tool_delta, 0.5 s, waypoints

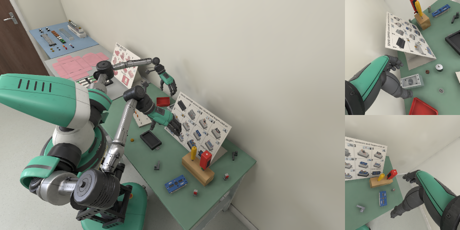R -39 621 552, 0 100 0, 100 0 -9, 96, tips 15 -12 123, 21 106 124, 4 106 125, -13 107 122, -28 104 102. L -47 824 1084, 0 100 0, -77 0 63, 79, tips 15 0 125, 21 -94 125, 4 -94 125, -12 -95 122, -28 -95 107. Base. Camera 1036, -1 70 72, 100 1 0

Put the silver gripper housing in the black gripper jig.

R500500500500500500500 L448466631500500530499t500500500i500500500m500500500r500500500l500499500 B500500500
